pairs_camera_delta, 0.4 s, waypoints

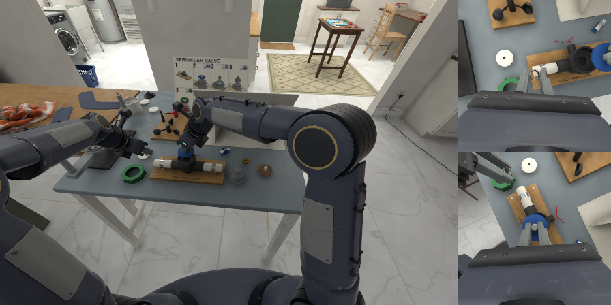R -157 -16 653, -46 44 77, 44 -64 63, 13. L -311 -5 675, 19 24 95, 93 27 -26, 21. Base. Head -6 46. Camera 606, 0 -70 -72

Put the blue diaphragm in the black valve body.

R: position x=-8 y=+22 z=+34 rotation rx=+0.5 ry=-0.3 rz=+0.0 grip=-13 | L: position x=+0 y=+0 z=+0 rotation rx=+0.0 ry=+0.4 rz=+0.5 grip=-11 | base forward=+0 left=+0 turn_left=+0.0
